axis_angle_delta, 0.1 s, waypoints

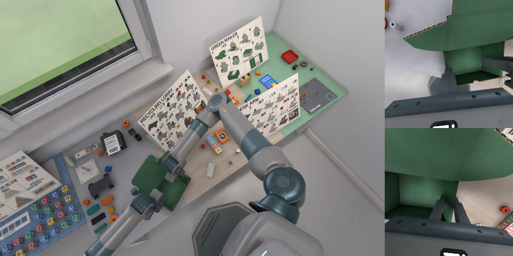R 477 -158 46, 0 -1 -100, 4 -100 1, 28. L 469 20 92, 0 -11 -99, 3 -99 11, 0. Base. Camera 211 -48 1197, 29 -31 -91, -84 -54 -8

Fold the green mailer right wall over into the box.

right position: 0.1 -0.6 -0.6; rotation: 1.00 0.03 0.02 1.9; gripper: 0.9
left position: -0.1 0.0 -0.7; rotation: 0.98 0.21 -0.04 1.1
base: 0.0 0.0 0.0
